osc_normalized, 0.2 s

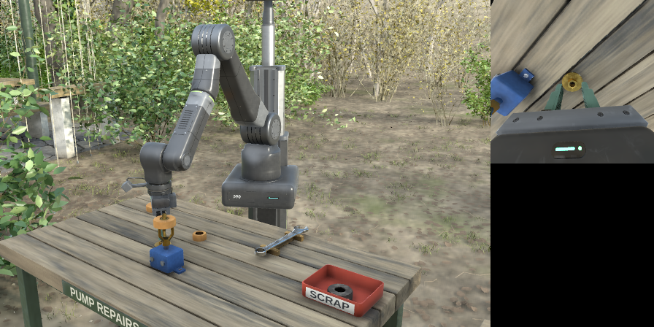R 530 -224 41, 0 0 -100, -92 -39 0, 36. Base. Camera 1723 226 570, -95 -16 -25, -17 99 -1

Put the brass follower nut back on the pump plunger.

[-0.004, 0.001, -0.006, 0.000, 0.000, 0.000, 0.34, 0.000, 0.000, 0.000]
